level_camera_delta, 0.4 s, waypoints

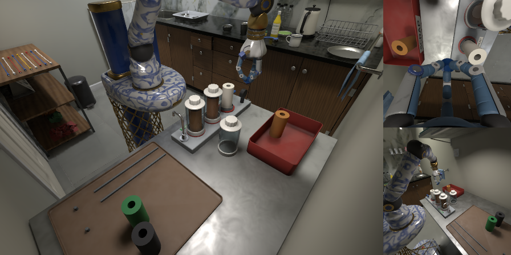R 215 358 689, 1 100 -1, -38 1 93, 12, tips 0 -15 147, 12 6 145, -11 6 145. Base. Camera 582, -3 67 74, 100 4 0

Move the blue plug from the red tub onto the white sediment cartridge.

R438513551501497501488t500514493i486492492m513492492 B500500500
